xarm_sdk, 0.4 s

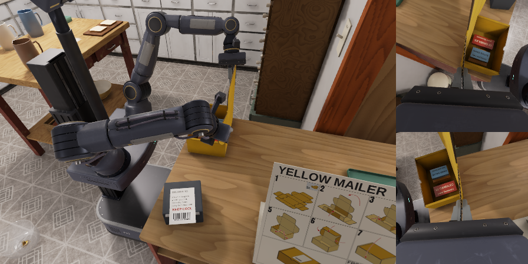R 549 -133 168, 14 57 -81, 97 -23 0, 2. L 543 191 168, 15 -55 -82, -96 -27 0, 2. Base. Camera 644 -660 710, -22 68 -70, 97 26 -5
right.set_servo_cartesian([548.9, -133.1, 168.3, 179.9, -35.8, 76.6])
right.set_gripper_position(17)
left.set_servo_cartesian([542.5, 190.8, 168.1, -180.0, -34.8, -74.4])
left.set_gripper_position(17)
base.move(0.0, 0.0, 0.0)

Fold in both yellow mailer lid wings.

right.set_servo_cartesian([521.2, -117.5, 168.8, 180.0, -35.2, 47.2])
right.set_gripper_position(3)
left.set_servo_cartesian([514.8, 173.5, 168.5, -179.9, -34.9, -44.9])
left.set_gripper_position(5)
